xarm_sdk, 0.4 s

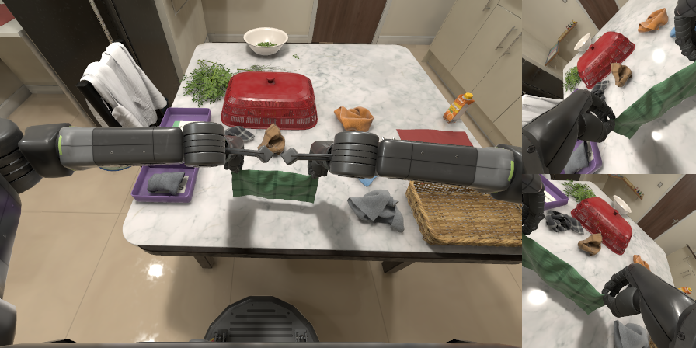R 434 -139 161, 0 0 -100, 100 -2 0, 0, tips 15 46 121, 22 56 125, 5 55 124, -13 51 122, -28 53 110. L 451 65 160, -1 0 -100, -99 15 1, 0, tips 16 -47 121, 22 -58 125, 4 -54 123, -13 -53 122, -28 -55 109. Base. Head 0 52. Camera 79 -1 641, 60 0 -80, 0 -100 0
right.set_servo_cartesian([434.0, -139.3, 161.5, 179.9, -0.2, 89.1])
right.set_gripper_position(0)
right.move_thumb(15.5, 45.9, 121.3)
right.move_index(22.4, 56.1, 125.1)
right.move_middle(4.6, 54.6, 124.1)
right.move_ring(-12.6, 51.1, 121.7)
right.move_little(-28.0, 53.1, 109.6)
left.set_servo_cartesian([450.8, 65.2, 160.4, 179.6, -0.1, -98.6])
left.set_gripper_position(0)
left.move_thumb(15.9, -46.8, 121.3)
left.move_index(21.8, -58.4, 124.7)
left.move_middle(4.1, -54.1, 123.3)
left.move_ring(-12.7, -52.7, 121.6)
left.move_little(-27.7, -54.6, 109.5)
base.move(0.0, 0.0, 0.0)
head.move(0.0, 51.9)

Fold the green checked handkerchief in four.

right.set_servo_cartesian([394.8, -139.1, 175.6, 180.1, -0.2, 91.4])
right.move_thumb(19.0, 67.0, 109.8)
right.move_index(20.0, 39.2, 117.8)
right.move_middle(4.3, 49.2, 121.6)
right.move_ring(-12.6, 51.0, 121.7)
right.move_little(-27.9, 53.1, 109.6)
left.set_servo_cartesian([402.2, 65.6, 175.5, 179.6, 0.3, -96.4])
left.move_thumb(18.5, -68.6, 109.5)
left.move_index(20.2, -42.4, 118.3)
left.move_middle(4.4, -49.8, 121.3)
left.move_ring(-12.7, -52.6, 121.6)
head.move(-0.1, 51.8)
